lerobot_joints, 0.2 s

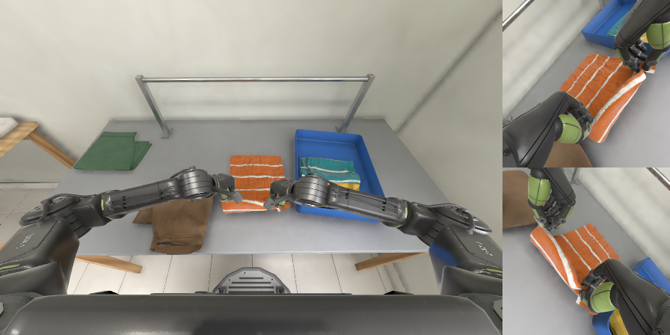R joints 45 44 -73 126 31 -76 58, 370 -93 89, -13 0 -99, 92 36 -12, 0, tips 17 44 122, 21 57 125, 4 54 124, -13 50 122, -27 52 110. L joints 49 42 -75 124 32 -77 59, 387 84 99, -11 0 -99, -93 34 10, 0, tips 15 -50 120, 22 -56 124, 5 -53 124, -13 -51 122, -28 -53 109. Torso joints 471. Base. Head 0 52. Camera 98 0 653, 61 0 -79, 0 -100 0
{"right_j1.pos": 44.8, "right_j2.pos": 43.7, "right_j3.pos": -73.2, "right_j4.pos": 126.1, "right_j5.pos": 31.4, "right_j6.pos": -75.7, "right_j7.pos": 57.5, "right_grip.pos": 0, "right_thumb_x.pos": 17.1, "right_thumb_y.pos": 44.4, "right_thumb_z.pos": 122.0, "right_index_x.pos": 21.3, "right_index_y.pos": 57.1, "right_index_z.pos": 125.5, "right_middle_x.pos": 3.7, "right_middle_y.pos": 53.6, "right_middle_z.pos": 124.1, "right_ring_x.pos": -12.6, "right_ring_y.pos": 50.1, "right_ring_z.pos": 121.9, "right_little_x.pos": -27.4, "right_little_y.pos": 52.4, "right_little_z.pos": 109.7, "left_j1.pos": 48.5, "left_j2.pos": 41.5, "left_j3.pos": -74.5, "left_j4.pos": 124.1, "left_j5.pos": 32.3, "left_j6.pos": -76.6, "left_j7.pos": 59.1, "left_grip.pos": 0, "left_thumb_x.pos": 15.2, "left_thumb_y.pos": -49.6, "left_thumb_z.pos": 120.2, "left_index_x.pos": 21.8, "left_index_y.pos": -55.7, "left_index_z.pos": 124.5, "left_middle_x.pos": 4.6, "left_middle_y.pos": -53.5, "left_middle_z.pos": 124.1, "left_ring_x.pos": -12.6, "left_ring_y.pos": -51.4, "left_ring_z.pos": 121.6, "left_little_x.pos": -27.9, "left_little_y.pos": -53.4, "left_little_z.pos": 109.3, "t1.pos": 471.0, "forward.pos": 0.0, "left.pos": 0.0, "turn_left.pos": 0.0, "pan.pos": 0.0, "tilt.pos": 52.1}

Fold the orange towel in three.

{"right_j1.pos": 45.5, "right_j2.pos": 43.5, "right_j3.pos": -72.6, "right_j4.pos": 125.2, "right_j5.pos": 32.7, "right_j6.pos": -75.8, "right_j7.pos": 56.9, "right_grip.pos": 0, "right_thumb_x.pos": 17.9, "right_thumb_y.pos": 62.0, "right_thumb_z.pos": 113.7, "right_index_x.pos": 19.9, "right_index_y.pos": 42.6, "right_index_z.pos": 119.7, "right_middle_x.pos": 4.3, "right_middle_y.pos": 50.0, "right_middle_z.pos": 122.2, "right_ring_x.pos": -12.6, "right_ring_y.pos": 50.1, "right_ring_z.pos": 121.9, "right_little_x.pos": -27.3, "right_little_y.pos": 52.8, "right_little_z.pos": 109.7, "left_j1.pos": 48.9, "left_j2.pos": 41.2, "left_j3.pos": -74.2, "left_j4.pos": 122.9, "left_j5.pos": 33.2, "left_j6.pos": -76.3, "left_j7.pos": 58.4, "left_grip.pos": 0, "left_thumb_x.pos": 16.9, "left_thumb_y.pos": -59.3, "left_thumb_z.pos": 115.7, "left_index_x.pos": 20.5, "left_index_y.pos": -45.6, "left_index_z.pos": 120.4, "left_middle_x.pos": 4.0, "left_middle_y.pos": -51.4, "left_middle_z.pos": 122.7, "left_ring_x.pos": -12.6, "left_ring_y.pos": -51.3, "left_ring_z.pos": 121.6, "left_little_x.pos": -27.8, "left_little_y.pos": -53.4, "left_little_z.pos": 109.3, "t1.pos": 471.0, "forward.pos": 0.0, "left.pos": 0.0, "turn_left.pos": 0.0, "pan.pos": 0.0, "tilt.pos": 52.1}
